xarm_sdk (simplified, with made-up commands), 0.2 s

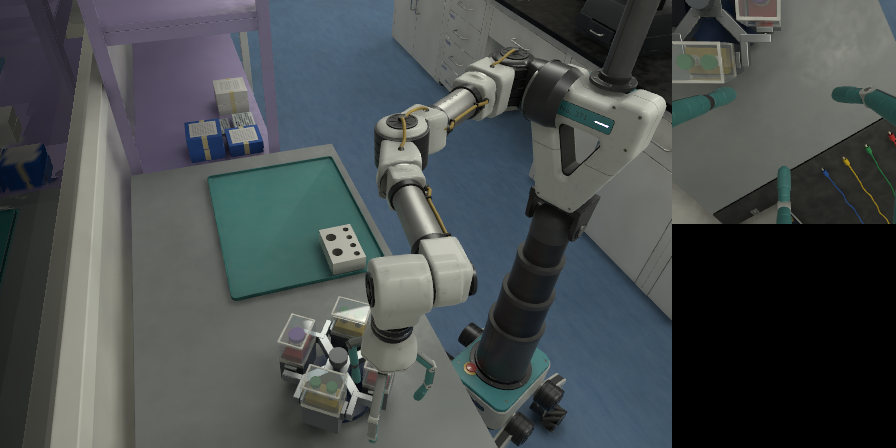R 686 73 255, 0 1 -100, -1 100 1, 110, tips 0 -61 199, 53 31 199, -53 31 199. Base. Camera 1047 353 1054, -50 -56 -66, -75 66 1
arm.set_servo_cartesian([686.3, 73.3, 255.5, 179.6, 0.0, -179.3])
arm.set_gripper_position(533)
arm.move_thumb(0.0, -61.2, 199.1)
arm.move_index(53.0, 30.5, 199.2)
arm.move_middle(-53.1, 30.7, 199.2)
base.move(0.0, 0.0, 0.0)

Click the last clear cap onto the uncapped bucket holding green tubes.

finish()
